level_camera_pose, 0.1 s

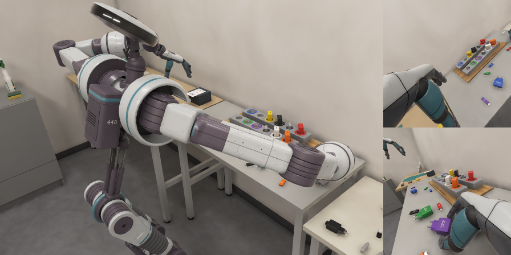R 382 987 1268, -70 71 8, 11 0 99, 36, tips 22 19 153, 21 97 155, 9 54 93. L -142 682 1771, 0 100 0, -92 0 -39, 119, tips 22 14 152, 30 -130 154, 6 -130 154. Base. Camera 1008, -5 50 87, 100 9 0
R595747567430571508511500599036t500500500i500500500m500500500 L464671693500600500408500461119t500500500i500500500m500500500 B500500500

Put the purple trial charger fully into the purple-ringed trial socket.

R595747567430571508511500599029t500505500i501495500
